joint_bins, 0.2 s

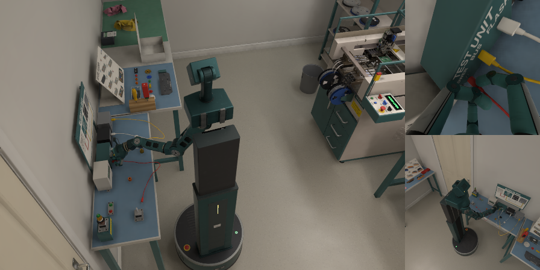R joints -55 22 66 61 -30 115, 344 533 901, 8 56 -83, -11 -82 -56, 20, tips 0 24 108, 14 8 136, -13 8 136. Torso joints 765. Base. Camera -1047 336 2606, 63 -18 -75, -30 -96 -1

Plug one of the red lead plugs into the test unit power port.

128 129 127 129 128 127 40 128 128 128 128 128 128 128 128 128 128 128 128 128
